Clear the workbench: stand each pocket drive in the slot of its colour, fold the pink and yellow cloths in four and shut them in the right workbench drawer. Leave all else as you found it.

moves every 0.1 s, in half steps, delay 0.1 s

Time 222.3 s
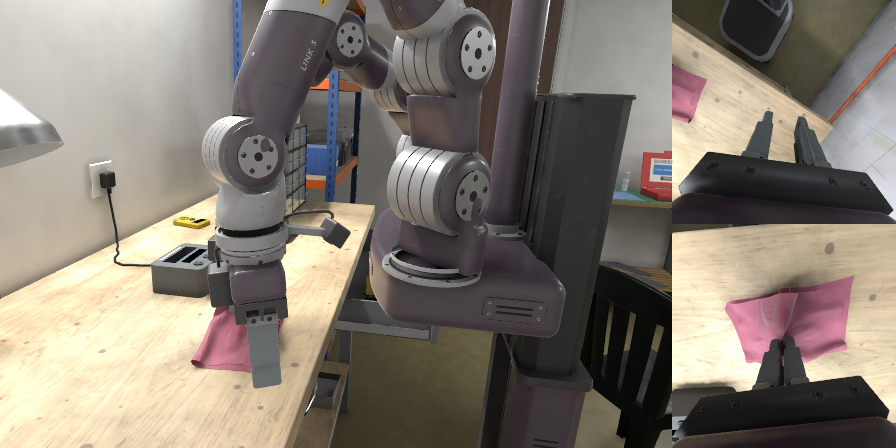C516 R461591431500600500495500400008e498481456 L482576360509600502523500403032e508459380

hold
hold
hold
hold
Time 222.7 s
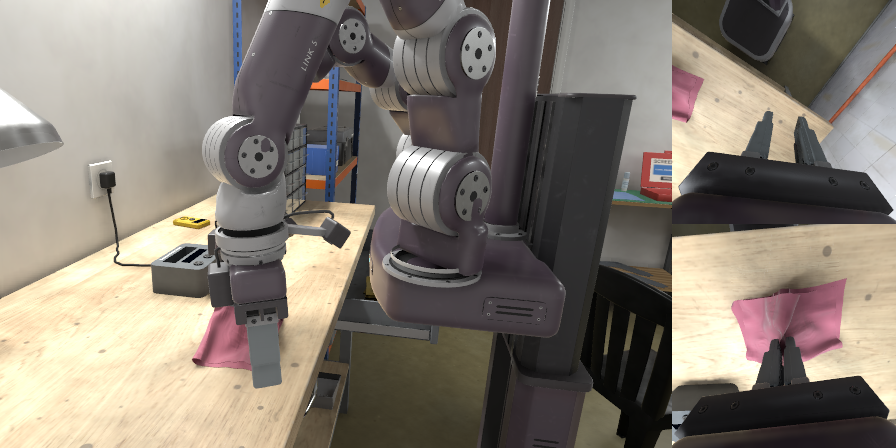C516 R461589431500600500495500400008e498480457 L482576360509600502523500403032e508459380

hold
R501516501
R501534501
R503540503
R503540503
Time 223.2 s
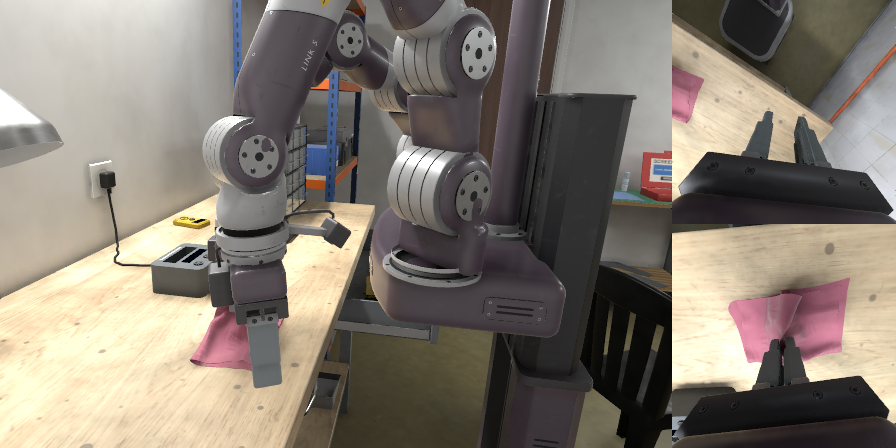C516 R460593431500600500495500400008e497483456 L482576360509600502523500403032e508459380

R503536503
R501532501
R503526500
R503520500
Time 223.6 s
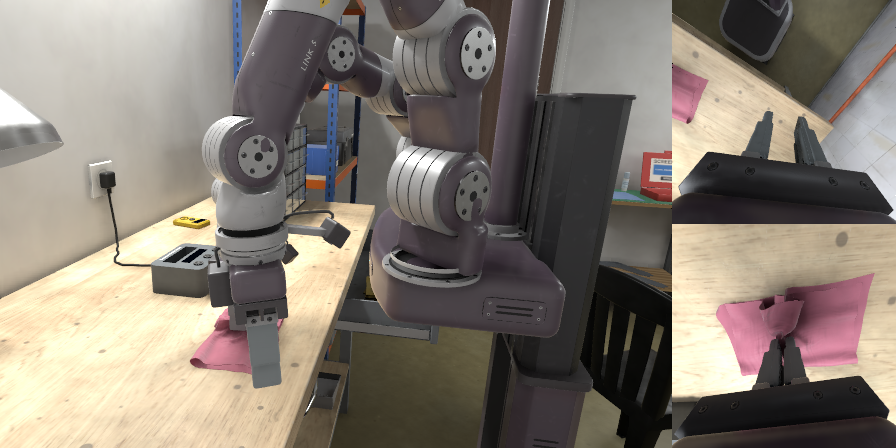C516 R460601431500600500495500400008e494488454 L482576360509600502523500403032e508459380

hold
R503504503
hold
hold
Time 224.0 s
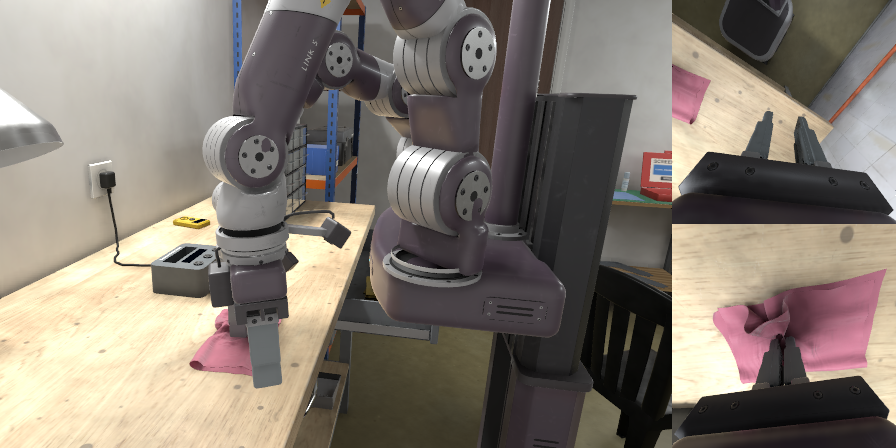C516 R460604430500600500495500400009e493490453 L482576360509600502523500403032e508459379

R503506503500500500537
hold
R503492503
R503472503
R501450501
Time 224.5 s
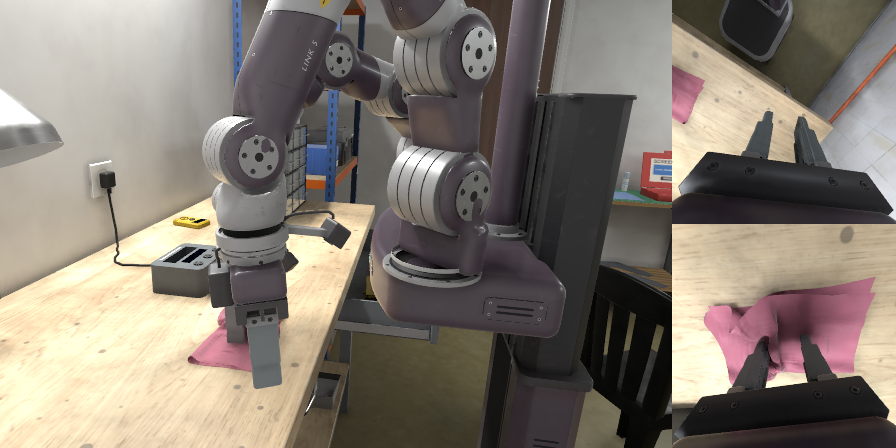C516 R461603430500600500495500400046e493489453 L482576360509600502523500403032e508459379

R503434503
R503428503
R501434501
R501460501
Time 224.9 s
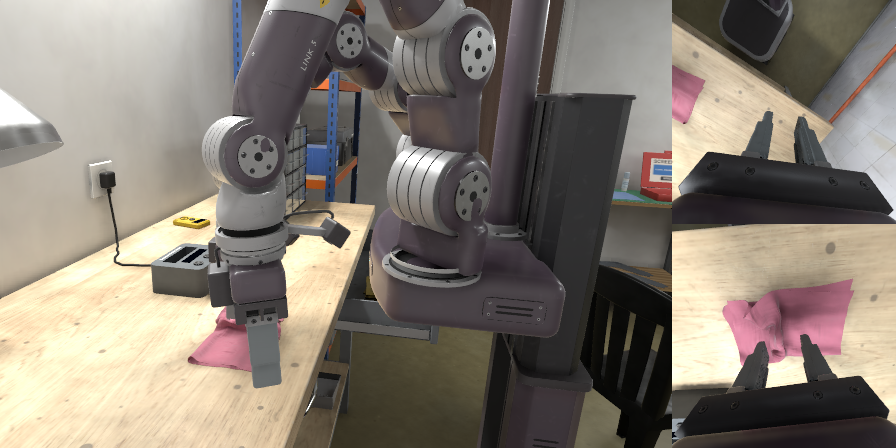C516 R461591431500600500495500400046e498481456 L482576360509600502523500403032e508459380

R501484501
hold
hold
R496532513500508500500
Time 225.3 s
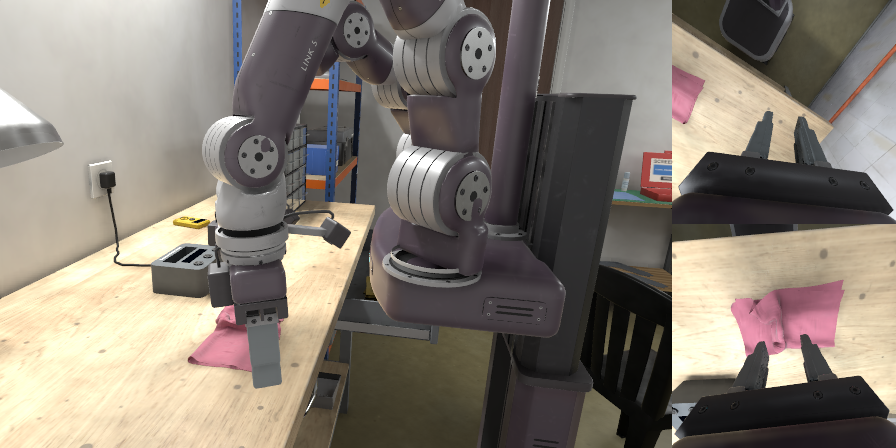C516 R461586431500600500495500400046e500478458 L482576360509600502523500403032e508459379

R492562523500514500500
R491570524500514500500
R494560519500510500500
R499546510
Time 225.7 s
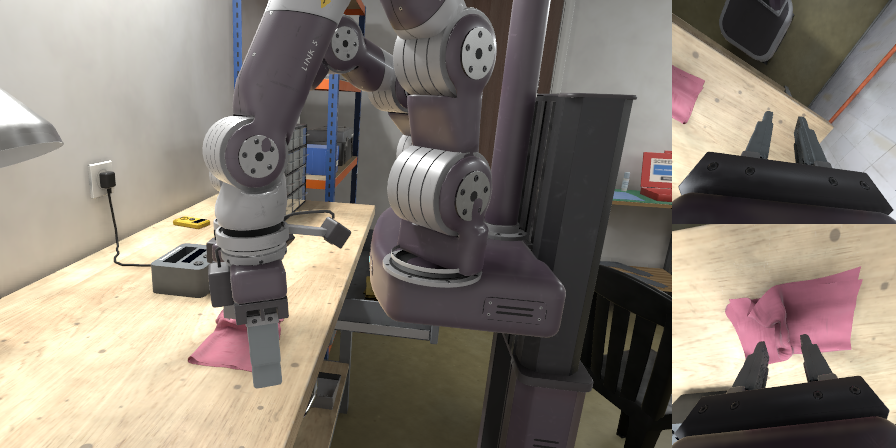C516 R459596434500600500488500401046e495484457 L482576360509600502523500403032e508459380

R502532504500502503500
R503524503
R501516501
R503514503500500500497
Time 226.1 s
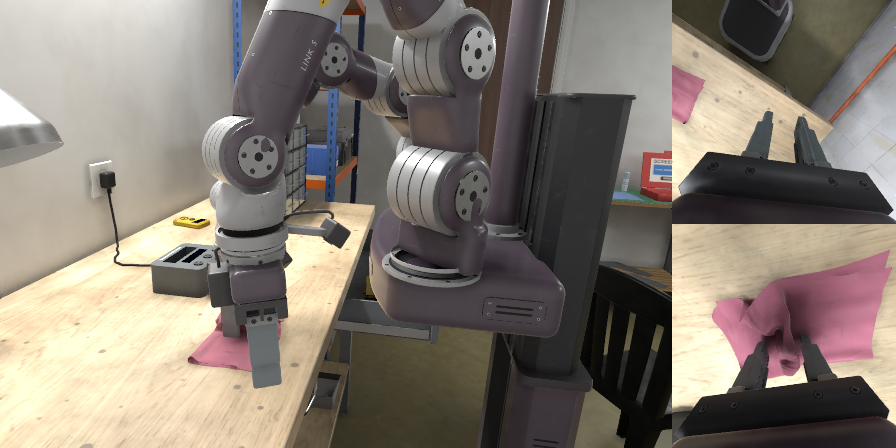C516 R458604435500600500485500401045e492490456 L482576360509600502523500403032e508459380

R503518503
R503520503
R503524503
R504526504
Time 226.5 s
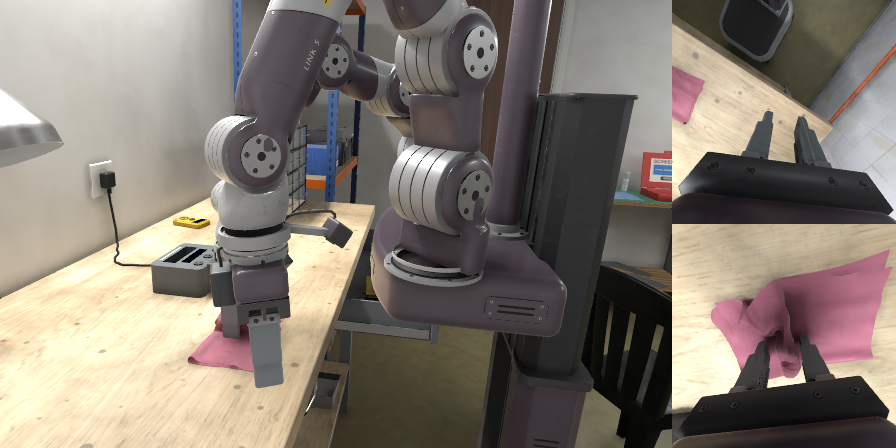C516 R458604435499600500485499401042e491490456 L483576360509600502523500403032e508459379

R504528504
hold
hold
R504528504501500499540
R504528504501500499540
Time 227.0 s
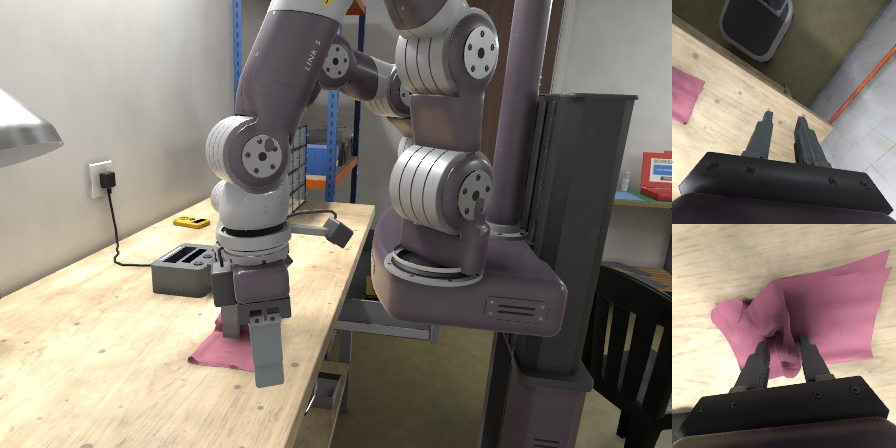C516 R458604435499600500485499401043e491490456 L483576360508600502523500403032e508459379

R504528504501500499533
hold
hold
hold
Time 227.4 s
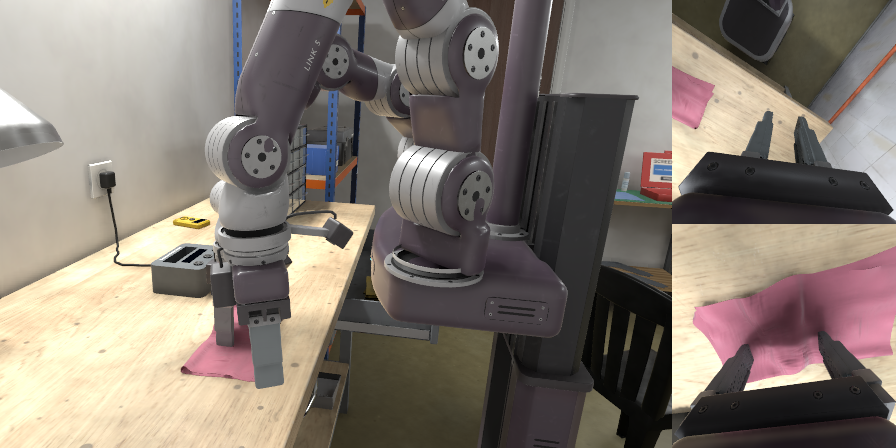C516 R458604434499600499485499401091e491490456 L483576360508600502523500403032e508459379

hold
hold
R505512507
R504496504
R505478494501496499500
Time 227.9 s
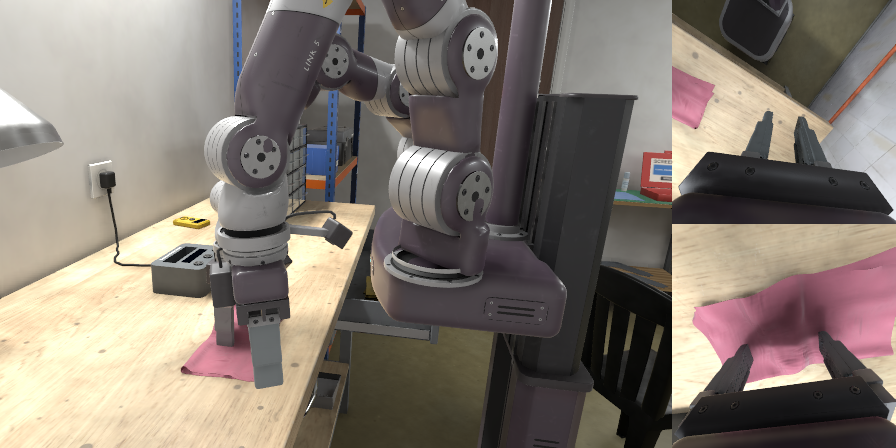C516 R458604434500600500485499401092e491490456 L482576360509600502523500403032e508459379

R508466483500494500500
R510472474500494500500
R510486471500496500500
R506496481
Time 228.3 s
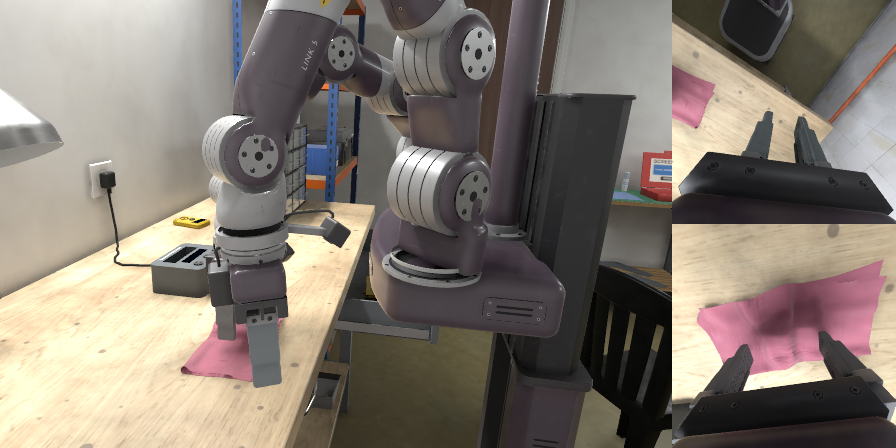C516 R460599430500600500489500401092e494487455 L482576360509600502523500403032e508459380

R503498494500498500500
hold
hold
R503508503499500501469
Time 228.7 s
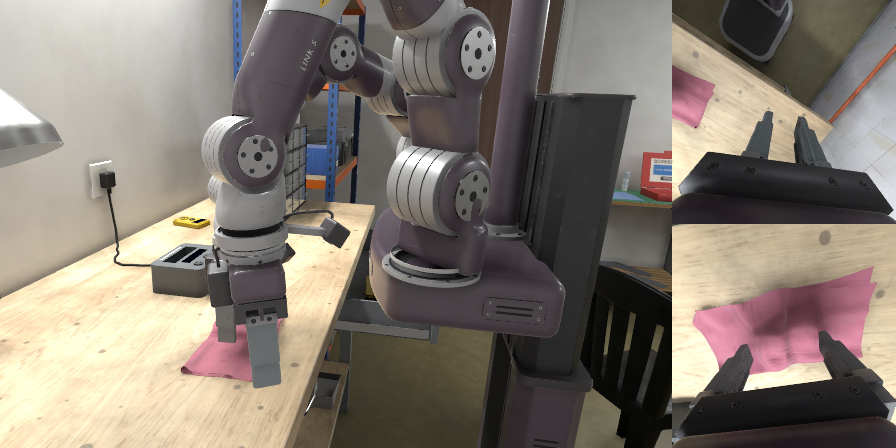C516 R460599428500600500490500401092e495487453 L482576360509600502523500403032e508459380

R503518503
R501522501
R501520501
R503520503
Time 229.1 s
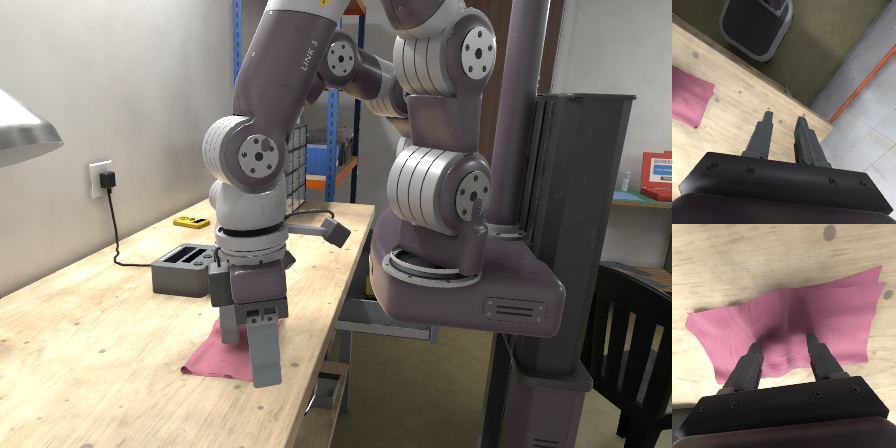C516 R460603428500600500490500401061e494489453 L482576360509600502523500403032e508459380

R501516501
R503514503
R503518503
R503520503
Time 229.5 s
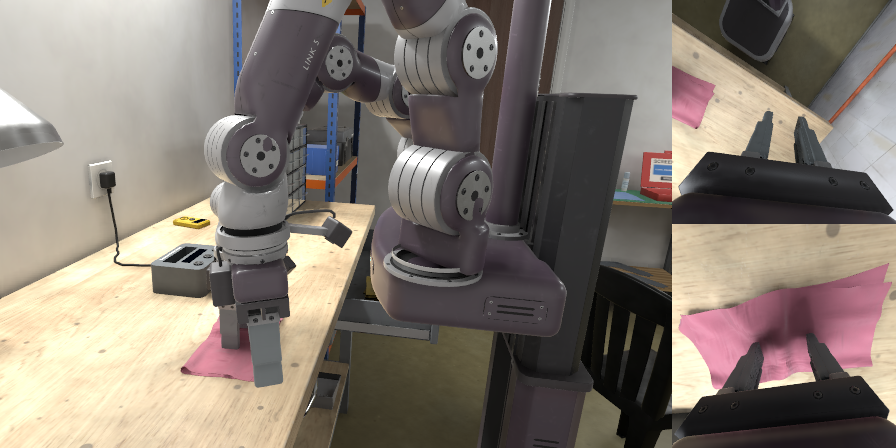C516 R460604428499600499490499401061e493491452 L483576360509600502523500403032e508459379

R503524503
R503526503
R503528503
hold
hold
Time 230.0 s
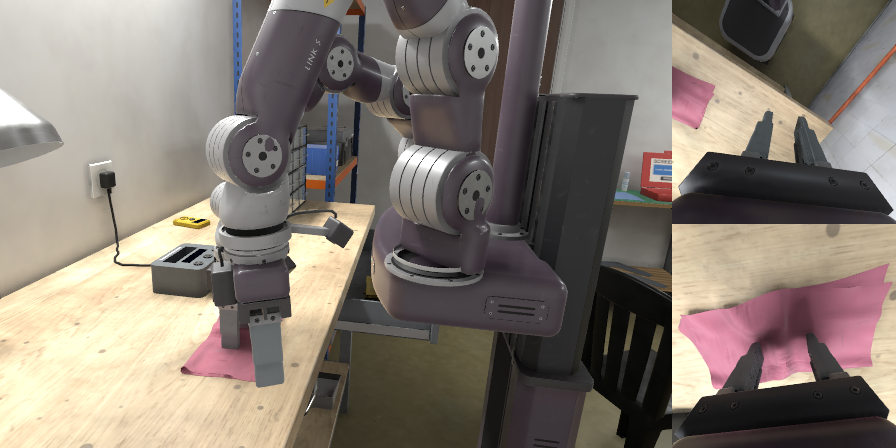C516 R460604428499600499490499401061e493491452 L483576360508600502523500403032e508459379

R503530503501500499490
R503530503501500499490
R504530504501500499490
R505530507501500499490
R505530507501500499490
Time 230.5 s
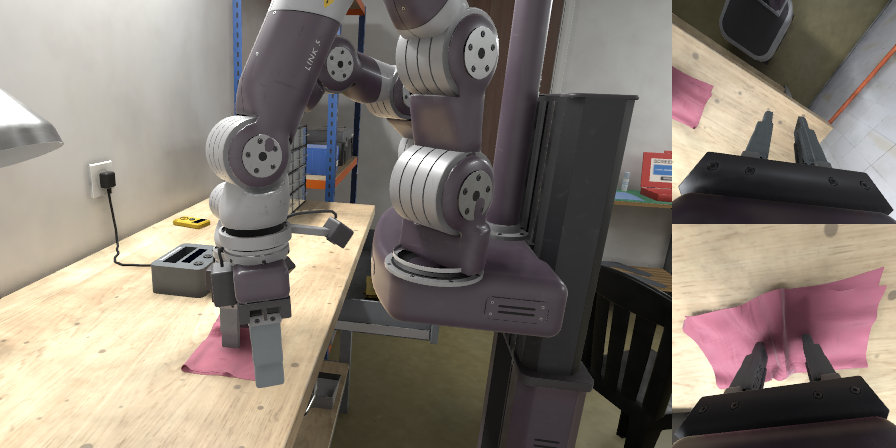C516 R459604428499600499490499401046e493491452 L483576360508600502523500403032e508459379

R505530507501502499490
R505530507501500499490
R505530507501500499490
R506530508501500499490
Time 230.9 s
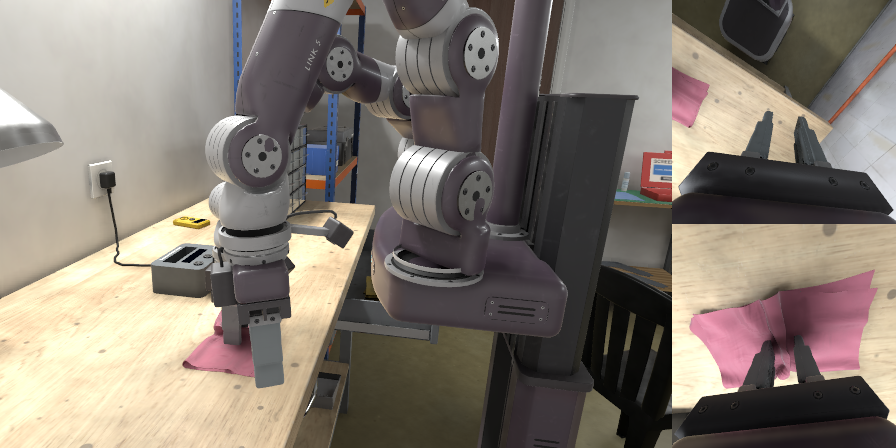C516 R459604428499600499490499401029e493492452 L483576360508600502523500403032e508459379

R506530508501500499490
R507530507501500499490
R506530505501500499491
R506530505501500499493
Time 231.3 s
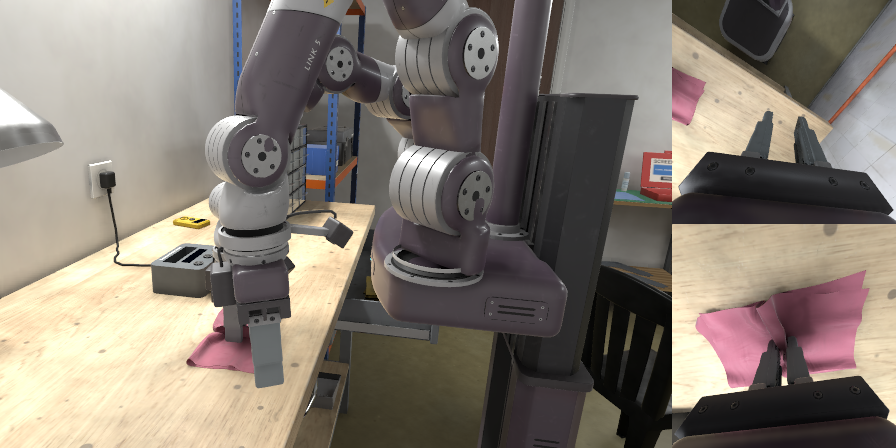C516 R459604428499600499490499401013e493491452 L483576360508600502523500403032e508459379

R506530505501500499494
hold
hold
hold
hold
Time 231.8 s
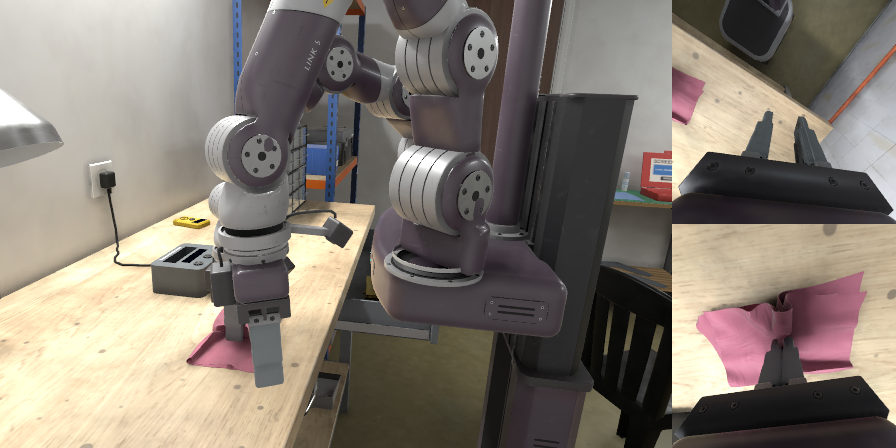C516 R459604428499600499490499401005e493491452 L483576360509600502523500403032e508459379

R506530508501500499490
hold
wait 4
R506518505
R506506505
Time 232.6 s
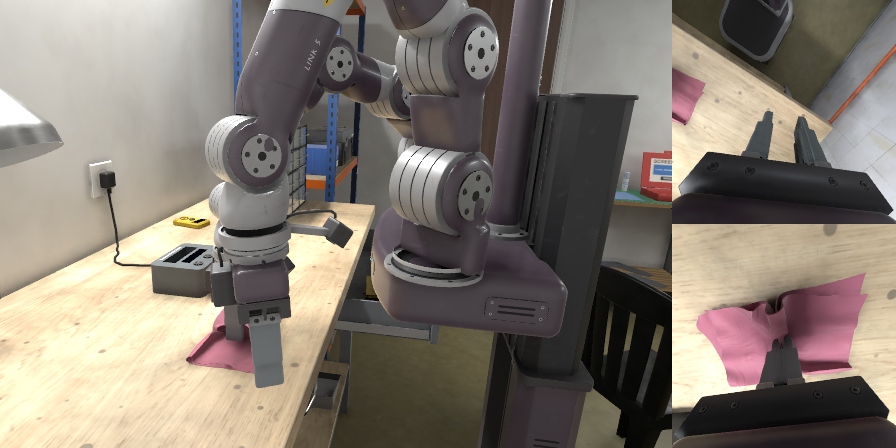C516 R459604428499600499490499400003e493491452 L483576360508600502523500403032e508459379

R506488505
R506470503
R503460500
R503462503
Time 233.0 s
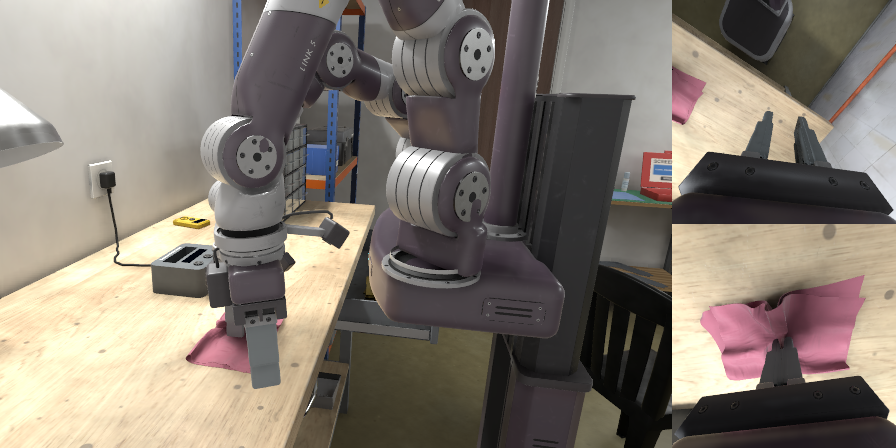C516 R460601428500600500490500401003e494489453 L482576360509600502523500403032e508459380

R501468501
R501478501
R501488501
hold
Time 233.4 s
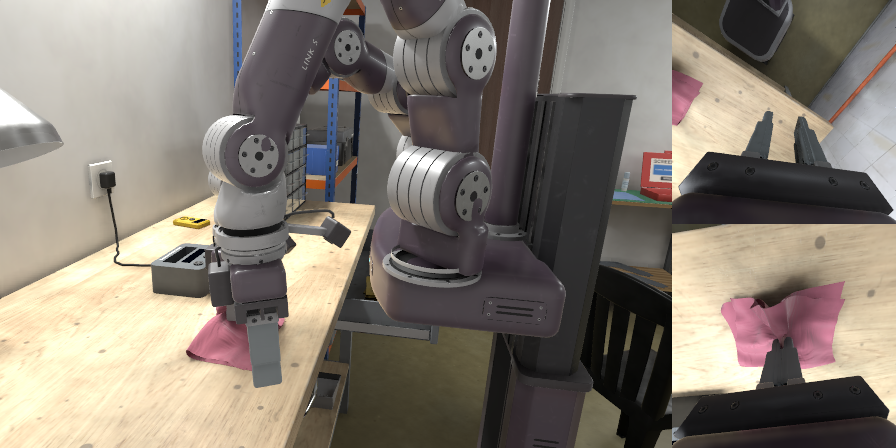C516 R460595428500600500490500401003e496485454 L482576360509600502523500403032e508459380

hold
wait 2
R501476501
R501448501
R501426501
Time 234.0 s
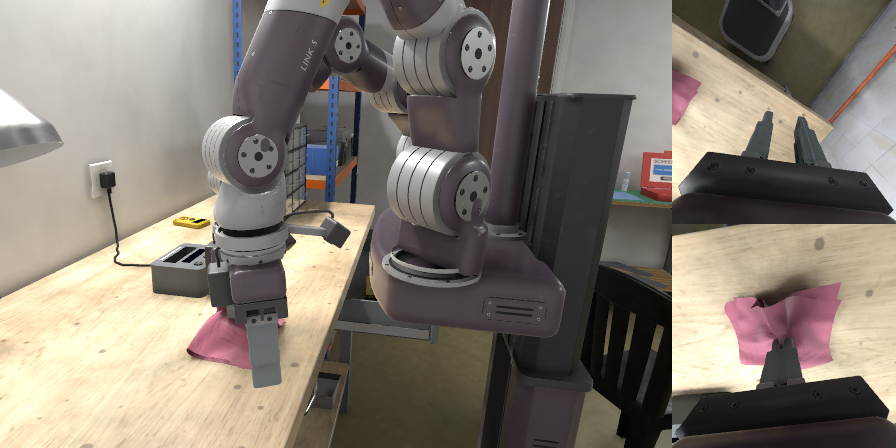C516 R460593428500600500490500401003e497483455 L482576360509600502523500403032e508459380

R503420503
R503430503
R501448501
R501472501
